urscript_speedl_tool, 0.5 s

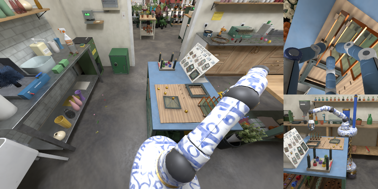R 632 554 425, 3 100 -1, -100 3 -1, 21, tips 0 -19 147, 16 9 146, -16 9 146. Base. Head 0 49. Camera 1605, 0 75 66, 100 0 0

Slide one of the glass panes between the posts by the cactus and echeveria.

speedl(in_tool([-0.003, 0.002, 0.028, 0.00, 0.00, -0.02]), a=5)
rq_move(216)
set_thumb([0.000, 0.000, 0.000])
set_index([0.000, 0.000, 0.000])
set_middle([0.000, 0.000, 0.000])
set_base([0.000, 0.000, 0.000])
set_head([0.00, 0.00])
